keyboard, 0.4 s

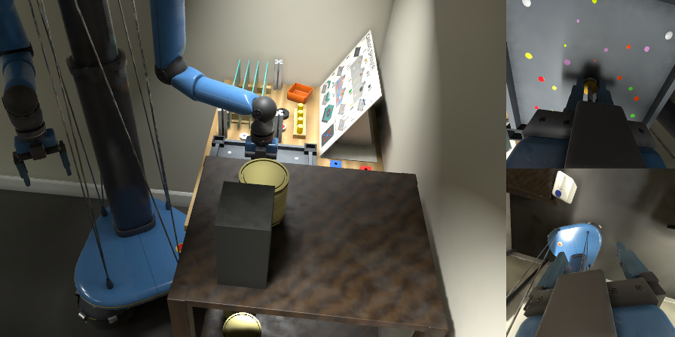R -528 880 894, 6 99 -13, -91 0 -41, 94. L 45 1000 1033, -1 99 -17, -99 0 10, 26. Base. Camera 1043, 2 69 73, 100 -2 0

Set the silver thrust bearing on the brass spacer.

L> z13
